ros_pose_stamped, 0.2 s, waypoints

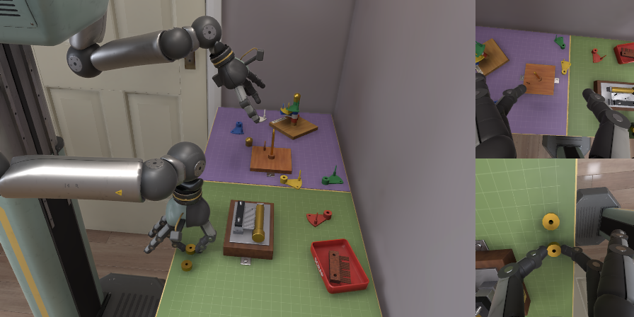R 317 -119 18, -1 0 -100, -100 0 1, 18, tips 0 -20 144, 23 91 139, 0 16 146, -23 95 136. L 436 218 210, 57 0 -82, 1 -100 1, 93, tips 0 56 145, 23 -102 129, 0 -55 146, -23 -102 129. Base. Camera 465 -706 666, -7 83 -56, 99 10 3
right_pose: {position: {x: 0.3174, y: -0.1191, z: 0.0181}, orientation: {x: 0.709, y: -0.705, z: -0.002, w: 0.002}}
right_gripper: {position: 0.0181}
right_thumb: {thumb_x: 0.0000, thumb_y: -0.0199, thumb_z: 0.1443}
right_index: {index_x: 0.0230, index_y: 0.0908, index_z: 0.1388}
right_middle: {middle_x: 0.0000, middle_y: 0.0160, middle_z: 0.1460}
right_ring: {ring_x: -0.0230, ring_y: 0.0946, ring_z: 0.1358}
left_pose: {position: {x: 0.4364, y: 0.2184, z: 0.2097}, orientation: {x: 0.955, y: 0.007, z: 0.298, w: 0.003}}
left_gripper: {position: 0.0931}
left_thumb: {thumb_x: 0.0000, thumb_y: 0.0563, thumb_z: 0.1449}
left_index: {index_x: 0.0230, index_y: -0.1023, index_z: 0.1293}
left_middle: {middle_x: 0.0000, middle_y: -0.0545, middle_z: 0.1463}
left_ring: {ring_x: -0.0230, ring_y: -0.1023, ring_z: 0.1293}
base: {forward: 0.0000, left: 0.0000, turn_left: 0.000}

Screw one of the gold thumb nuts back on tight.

right_pose: {position: {x: 0.3179, y: -0.1191, z: 0.0189}, orientation: {x: 0.709, y: -0.705, z: -0.002, w: 0.002}}
right_gripper: {position: 0.0031}
right_thumb: {thumb_x: 0.0000, thumb_y: -0.0108, thumb_z: 0.1414}
right_index: {index_x: 0.0230, index_y: 0.0898, index_z: 0.1393}
right_middle: {middle_x: 0.0000, middle_y: 0.0037, middle_z: 0.1413}
right_ring: {ring_x: -0.0230, ring_y: 0.0875, ring_z: 0.1403}
left_pose: {position: {x: 0.4361, y: 0.2184, z: 0.2098}, orientation: {x: 0.955, y: 0.007, z: 0.298, w: 0.003}}
left_gripper: {position: 0.0932}
left_thumb: {thumb_x: 0.0000, thumb_y: 0.0568, thumb_z: 0.1451}
left_index: {index_x: 0.0230, index_y: -0.1020, index_z: 0.1299}
left_middle: {middle_x: 0.0000, middle_y: -0.0549, middle_z: 0.1463}
left_ring: {ring_x: -0.0230, ring_y: -0.1020, ring_z: 0.1299}
base: {forward: -0.0001, left: -0.0001, turn_left: 0.000}
